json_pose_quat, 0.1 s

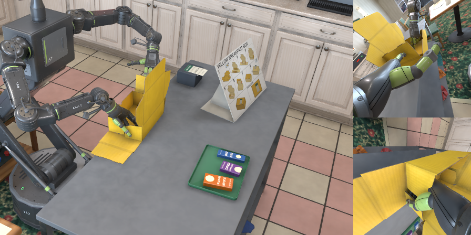R 561 -104 849, 79 -16 -59, -22 82 -52, 0, tips 18 39 125, 22 56 121, 6 48 110, -16 126 113, -30 108 100. L 453 257 910, 6 -15 -99, -43 89 -16, 91, tips 116 -43 47, 29 -145 95, 5 -153 102, -18 -145 97, -38 -123 85. Base. Camera 1255 -1318 1946, -30 76 -58, 90 42 8
{"right": {"position": [0.561, -0.104, 0.849], "rotation": [0.408, -0.221, 0.864, -0.197], "gripper": 0.000, "thumb": [0.018, 0.039, 0.125], "index": [0.022, 0.056, 0.121], "middle": [0.006, 0.048, 0.110], "ring": [-0.016, 0.126, 0.113], "little": [-0.030, 0.108, 0.100]}, "left": {"position": [0.453, 0.257, 0.910], "rotation": [0.012, -0.224, 0.971, -0.081], "gripper": 0.091, "thumb": [0.116, -0.043, 0.047], "index": [0.029, -0.145, 0.095], "middle": [0.005, -0.153, 0.102], "ring": [-0.018, -0.145, 0.097], "little": [-0.038, -0.123, 0.085]}, "base": [0.000, 0.000, 0.000]}

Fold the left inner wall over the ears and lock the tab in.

{"right": {"position": [0.560, -0.111, 0.834], "rotation": [0.408, -0.231, 0.855, -0.223], "thumb": [0.020, 0.059, 0.117], "index": [0.021, 0.045, 0.115], "middle": [0.004, 0.043, 0.108], "ring": [-0.008, 0.129, 0.111]}, "left": {"position": [0.458, 0.251, 0.912], "rotation": [0.011, -0.213, 0.973, -0.083], "gripper": 0.088, "index": [0.028, -0.140, 0.101], "middle": [0.005, -0.154, 0.102], "little": [-0.038, -0.124, 0.084]}}
